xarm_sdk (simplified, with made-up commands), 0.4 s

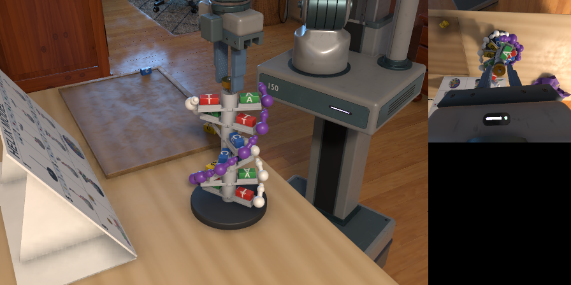R 570 115 270, 0 0 -100, 24 97 0, 33. Camera 1116 574 598, -63 -57 -54, -67 75 -1
arm.set_servo_cartesian([569.9, 115.5, 270.1, -179.8, 0.0, 166.0])
arm.set_gripper_position(255)

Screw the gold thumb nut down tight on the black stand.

arm.set_servo_cartesian([569.9, 115.4, 270.1, -179.9, 0.0, 166.1])
arm.set_gripper_position(33)
